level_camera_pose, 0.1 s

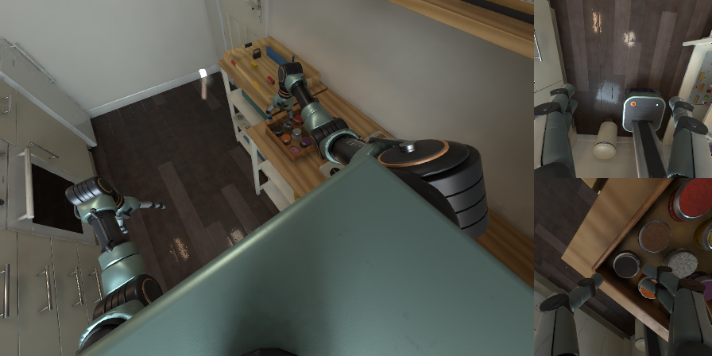R 56 620 647, -12 99 2, 97 12 -19, 54, tips 0 -36 145, 12 34 146, -12 34 147. L -477 678 196, 0 100 0, 82 0 58, 126, tips 0 75 145, 12 -74 147, -12 -74 147. Base. Camera 1574, 0 88 48, 100 0 0
R514655412488599502597512481054t500500500i500500500m500500500 L381670299500600500582500558126t500500500i500500500m500500500 B500500500

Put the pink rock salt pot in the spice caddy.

R514655412488599502598512482054 B500499498
